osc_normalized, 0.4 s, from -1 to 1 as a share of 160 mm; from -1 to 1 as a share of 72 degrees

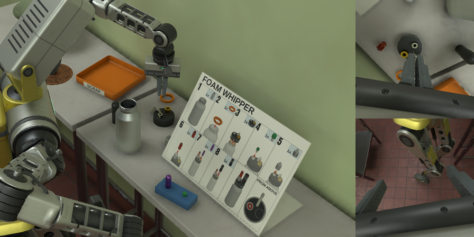R 117 -354 120, -40 57 -72, 81 58 1, 110. L 482 176 139, -1 0 -100, -93 37 0, 4. Base. Camera -15 -1306 1262, 28 74 -62, 95 -31 5

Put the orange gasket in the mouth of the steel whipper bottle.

[0.172, 0.409, -0.077, 0.092, 0.059, -0.134, -1.00, 0.123, 0.322, -0.215, 0.001, -0.004, 0.224, 0.87, 0.000, 0.000, 0.000]
